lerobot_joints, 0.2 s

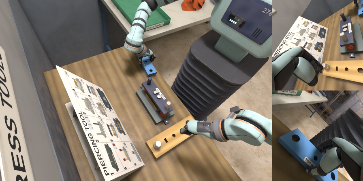R joints 18 52 -36 102 132 -134 -73, 270 -296 29, 0 0 -100, -95 31 0, 48, tips 13 10 105, 19 71 105, 5 71 106. L joints 60 56 -61 100 96 -59 13, 492 131 186, 0 0 -100, -55 83 0, 0, tips 18 -37 68, 15 -41 105, 5 -37 63. Torso joints 373. Base. Camera 784 114 741, -40 -35 -85, -75 66 9
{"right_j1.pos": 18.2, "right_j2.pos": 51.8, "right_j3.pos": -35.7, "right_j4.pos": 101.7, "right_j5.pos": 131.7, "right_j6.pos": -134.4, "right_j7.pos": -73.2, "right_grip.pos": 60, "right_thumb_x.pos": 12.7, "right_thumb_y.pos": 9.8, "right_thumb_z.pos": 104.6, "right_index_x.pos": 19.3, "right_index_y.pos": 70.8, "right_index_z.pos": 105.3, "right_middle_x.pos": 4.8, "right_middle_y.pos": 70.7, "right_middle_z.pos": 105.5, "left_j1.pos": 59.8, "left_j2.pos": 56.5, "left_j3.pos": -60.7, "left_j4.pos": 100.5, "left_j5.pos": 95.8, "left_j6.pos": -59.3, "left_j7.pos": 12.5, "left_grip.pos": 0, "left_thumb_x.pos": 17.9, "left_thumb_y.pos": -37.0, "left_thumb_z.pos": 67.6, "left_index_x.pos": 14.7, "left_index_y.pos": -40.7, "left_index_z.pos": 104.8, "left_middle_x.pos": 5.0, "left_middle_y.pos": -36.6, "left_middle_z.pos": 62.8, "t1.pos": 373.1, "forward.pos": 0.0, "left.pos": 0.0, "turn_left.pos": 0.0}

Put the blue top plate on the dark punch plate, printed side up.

{"right_j1.pos": 19.8, "right_j2.pos": 54.9, "right_j3.pos": -36.4, "right_j4.pos": 105.0, "right_j5.pos": 135.3, "right_j6.pos": -133.8, "right_j7.pos": -70.8, "right_grip.pos": 41, "right_thumb_x.pos": 15.9, "right_thumb_y.pos": 48.5, "right_thumb_z.pos": 92.4, "right_index_x.pos": 18.0, "right_index_y.pos": 51.1, "right_index_z.pos": 102.3, "right_middle_x.pos": 4.5, "right_middle_y.pos": 50.1, "right_middle_z.pos": 100.1, "left_j1.pos": 59.6, "left_j2.pos": 56.7, "left_j3.pos": -60.6, "left_j4.pos": 100.8, "left_j5.pos": 95.7, "left_j6.pos": -59.2, "left_j7.pos": 12.5, "left_grip.pos": 1, "left_thumb_x.pos": 17.8, "left_thumb_y.pos": -37.1, "left_thumb_z.pos": 67.1, "left_index_x.pos": 14.5, "left_index_y.pos": -41.3, "left_index_z.pos": 105.2, "left_middle_x.pos": 4.9, "left_middle_y.pos": -36.6, "left_middle_z.pos": 62.7, "t1.pos": 373.6, "forward.pos": 0.1, "left.pos": -0.1, "turn_left.pos": 0.0}
